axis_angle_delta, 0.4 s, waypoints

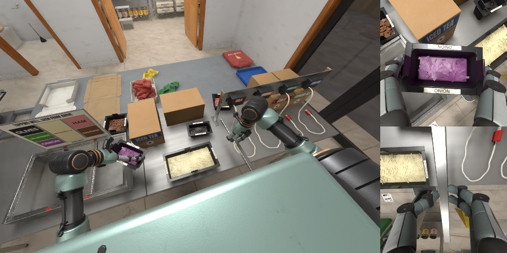R 338 -340 1111, 0 0 -100, 0 -100 0, 14, tips 0 -16 144, 12 15 145, -12 15 145. L 440 200 1111, 39 -34 -86, -64 -76 1, 126, tips 0 83 141, 12 -81 142, -12 -83 141. Base. Camera 120 -23 1689, 53 -17 -83, -31 -95 0

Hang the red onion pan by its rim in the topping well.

right position: -0.1 -0.2 0.0; gripper: 0.0; thumb: 0.0 2.0 -1.0; index: 0.0 -1.7 -0.7; middle: 0.0 -1.5 -0.6
left position: -0.1 -0.2 0.1; rotation: -0.06 -0.31 -0.95 0.1; thumb: 0.0 -2.5 0.9; index: 0.0 2.0 0.7; middle: 0.0 2.1 0.8
base: 0.6 1.0 2.1
